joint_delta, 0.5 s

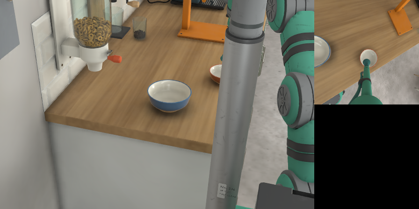R joints -21 28 13 68 -16 59 111, 745 270 108, 33 13 -94, 92 -28 28, 40. Torso joints 540. Camera -625 129 821, 80 22 -56, 28 -96 2

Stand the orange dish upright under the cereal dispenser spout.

R511545497458504488527500
